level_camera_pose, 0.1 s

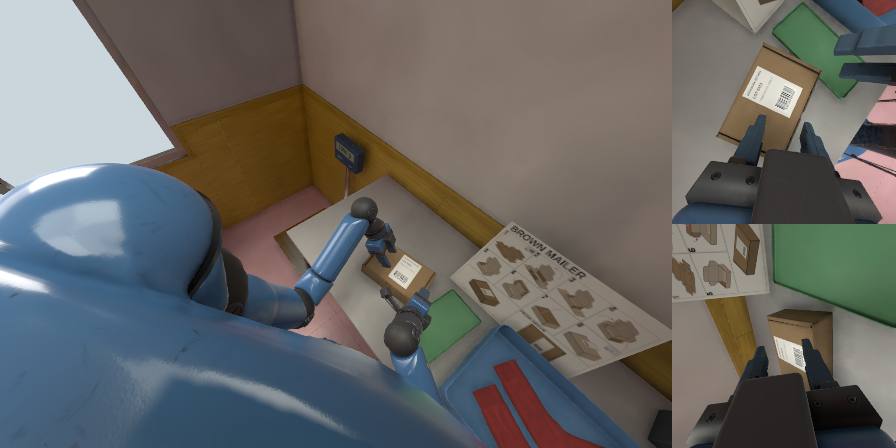R 259 707 207, 50 64 58, -42 76 -49, 50. L 179 686 341, 45 87 -22, -44 0 -90, 50. Base. Camera 856, 0 82 57, 100 0 0
R565677302550564558458576451050 L545671335545587478456500410050 B500500500

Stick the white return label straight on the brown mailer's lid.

done
